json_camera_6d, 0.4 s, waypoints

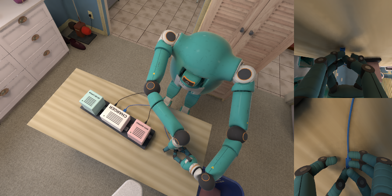R 150 298 893, -6 47 88, 88 -39 27, 24, tips 0 -21 129, 12 20 131, -12 20 130. L 175 306 864, -40 -31 86, -88 38 -28, 0, tips 0 6 145, 12 -3 146, -12 -3 146. Base. Camera 1752, 7 -47 -88
{"right": {"position": [0.150, 0.298, 0.893], "rotation": [-0.473, -0.790, 0.390, 0.879, -0.391, 0.275], "gripper": 0.024, "thumb": [0.000, -0.021, 0.129], "index": [0.012, 0.020, 0.131], "middle": [-0.012, 0.020, 0.130]}, "left": {"position": [0.175, 0.306, 0.864], "rotation": [0.241, 0.871, 0.429, -0.882, 0.381, -0.277], "gripper": 0.000, "thumb": [0.000, 0.006, 0.145], "index": [0.012, -0.003, 0.146], "middle": [-0.012, -0.003, 0.146]}, "base": [0.000, 0.000, 0.000]}

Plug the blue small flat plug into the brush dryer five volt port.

{"right": {"position": [0.161, 0.298, 0.892], "rotation": [-0.473, -0.790, 0.390, 0.876, -0.373, 0.305], "gripper": 0.024, "thumb": [0.000, -0.021, 0.129], "index": [0.012, 0.020, 0.130], "middle": [-0.012, 0.021, 0.131]}, "left": {"position": [0.175, 0.307, 0.866], "rotation": [0.242, 0.871, 0.428, -0.882, 0.382, -0.277], "gripper": 0.000, "thumb": [0.000, 0.005, 0.144], "index": [0.012, -0.002, 0.146], "middle": [-0.012, -0.002, 0.146]}, "base": [0.000, 0.000, 0.000]}
